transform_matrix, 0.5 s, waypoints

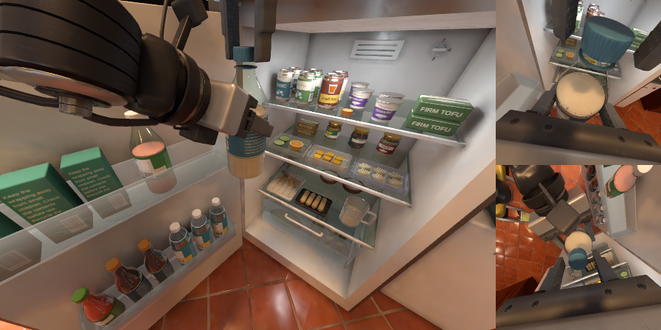R 396 -49 194, -1 0 -100, 85 52 -1, 52. L 397 -50 89, 60 -60 -53, -71 -71 0, 69. Camera 127 -12 202, 80 -12 -59, -14 -99 0
right matrix: -0.524 0.852 -0.006 0.396 0.852 0.524 -0.004 -0.049 -0.001 -0.007 -1.000 0.194; gripper: 0.052
left matrix: 0.372 -0.708 0.600 0.397 -0.377 -0.706 -0.599 -0.050 0.848 -0.003 -0.530 0.089; gripper: 0.069

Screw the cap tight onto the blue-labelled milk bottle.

right matrix: -1.000 0.018 -0.003 0.396 0.018 1.000 -0.006 -0.049 0.002 -0.006 -1.000 0.194
left matrix: 0.371 -0.708 0.601 0.397 -0.376 -0.706 -0.600 -0.050 0.849 -0.003 -0.528 0.090; gripper: 0.056
